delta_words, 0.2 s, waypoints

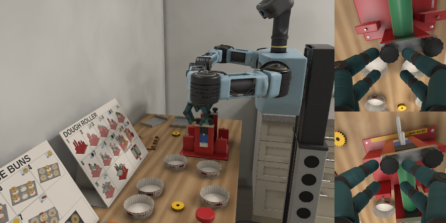R 167 432 1325, 0 100 0, 91 0 -42, 30, tips 18 -23 131, 19 23 131, -19 23 131, -19 -23 131. L 121 433 1158, 0 100 0, 91 0 -43, 30, tips 19 23 131, 19 -23 131, -19 -23 131, -19 23 131. Base. Camera 612, -1 32 95, 100 2 0

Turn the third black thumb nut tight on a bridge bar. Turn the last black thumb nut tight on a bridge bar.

R right 10 near 2 ccw 31t500501500i500500500m500499499r500501500 L right 10 up 1 near 2 ccw 31 close 1t500500500i500500500m500500500r500500500 B500500500
